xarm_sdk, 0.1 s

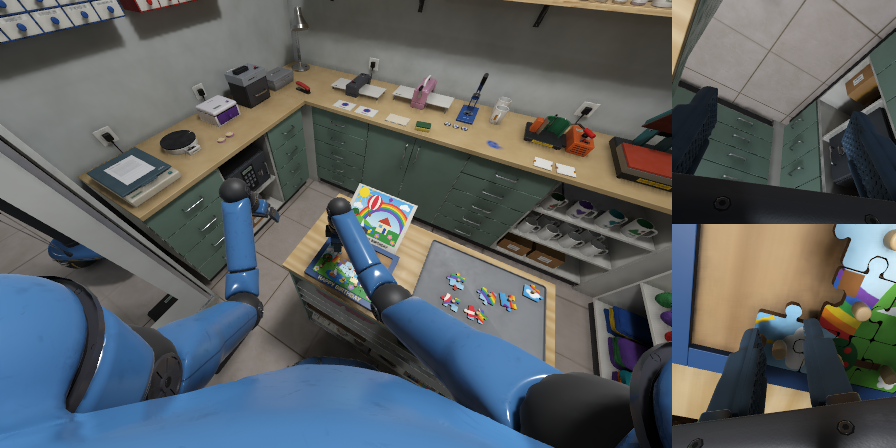R 560 42 59, 0 0 -100, -100 -2 0, 30. L 591 325 168, 35 -1 -94, 3 100 0, 94. Base. Camera 104 8 822, 59 6 -81, 9 -100 0
right.set_servo_cartesian([560.1, 42.4, 58.6, -179.8, 0.1, -88.7])
right.set_gripper_position(274)
left.set_servo_cartesian([590.7, 324.8, 167.9, 179.9, 20.2, 178.3])
left.set_gripper_position(850)
base.move(0.0, 0.0, 0.0)

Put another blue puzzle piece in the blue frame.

right.set_servo_cartesian([540.9, -5.6, 64.2, -180.3, 0.1, -92.7])
left.set_servo_cartesian([590.4, 324.2, 168.3, 179.8, 20.2, 178.3])
